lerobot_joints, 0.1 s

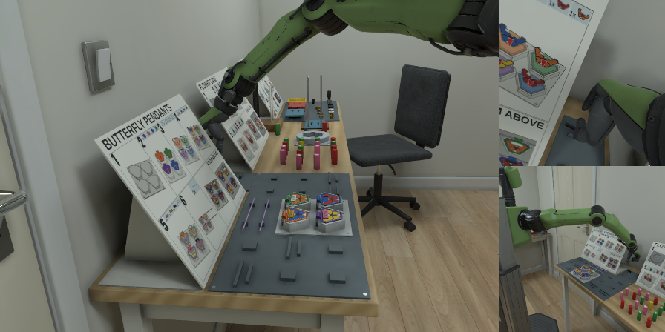R joints -61 110 56 22 144, 448 -673 80, 5 18 -98, 83 -55 -6, 8, tips 18 30 106, 18 64 108, 6 43 74, -10 40 66. Torso joints 647. Base. Camera 658 392 421, -28 -90 -32, -95 31 -6
{"j1.pos": -60.7, "j2.pos": 109.5, "j3.pos": 56.1, "j4.pos": 22.4, "j5.pos": 143.7, "grip.pos": 9, "thumb_x.pos": 17.5, "thumb_y.pos": 30.2, "thumb_z.pos": 106.5, "index_x.pos": 18.0, "index_y.pos": 63.9, "index_z.pos": 108.1, "middle_x.pos": 6.1, "middle_y.pos": 43.3, "middle_z.pos": 74.2, "ring_x.pos": -9.9, "ring_y.pos": 40.4, "ring_z.pos": 65.7, "t1.pos": 647.1, "forward.pos": 0.0, "left.pos": 0.0, "turn_left.pos": 0.0}

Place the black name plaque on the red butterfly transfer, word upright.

{"j1.pos": -60.3, "j2.pos": 109.5, "j3.pos": 55.2, "j4.pos": 23.8, "j5.pos": 143.7, "grip.pos": 9, "thumb_x.pos": 17.5, "thumb_y.pos": 29.8, "thumb_z.pos": 106.7, "index_x.pos": 18.0, "index_y.pos": 63.9, "index_z.pos": 108.0, "middle_x.pos": 6.0, "middle_y.pos": 43.5, "middle_z.pos": 73.8, "ring_x.pos": -9.9, "ring_y.pos": 41.2, "ring_z.pos": 64.9, "t1.pos": 619.3, "forward.pos": 0.0, "left.pos": 0.0, "turn_left.pos": 0.0}
